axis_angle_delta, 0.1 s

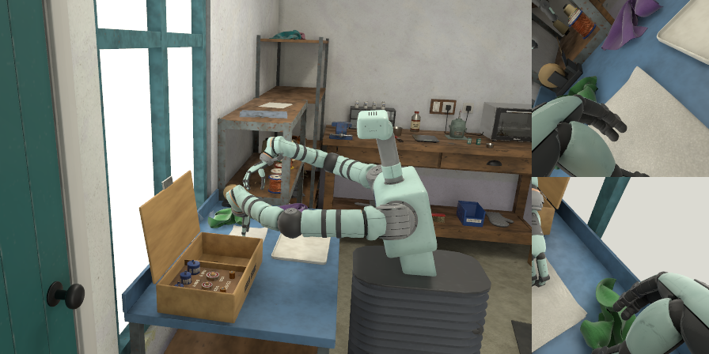R 634 -241 162, -9 24 -97, 94 34 0, 44, tips 12 11 105, 18 67 105, 3 67 106. L 635 -48 37, -1 0 -100, -8 100 0, 49, tips 13 -8 105, 18 -70 105, 3 -70 105. Base. Camera 291 1589 758, 16 -95 -28, -98 -17 3

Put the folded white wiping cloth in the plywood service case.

right position: 0.0 0.0 0.0; gripper: 4.4; thumb: 0.0 0.0 0.0; index: 0.0 0.0 0.0; middle: 0.0 0.0 0.0
left position: -0.1 -0.4 -1.5; rotation: 0.01 0.05 -1.00 3.3; gripper: 5.0; thumb: 0.0 0.0 0.0; index: 0.0 0.0 0.0; middle: 0.0 0.0 0.0
base: 0.0 0.0 0.0
